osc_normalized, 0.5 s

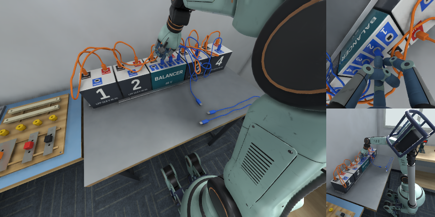R 559 -30 170, 41 11 -91, 88 23 42, 18, tips 0 28 102, 5 12 144, 4 -8 140. Base. Camera 87 181 447, 54 -24 -81, -41 -91 0

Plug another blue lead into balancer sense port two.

[0.000, 0.000, 0.000, 0.000, 0.000, 0.000, 0.72, 0.000, 0.000, 0.000, 0.119, -0.003, 0.028, -0.068, 0.073, 0.031, 0.000, 0.000, 0.000]
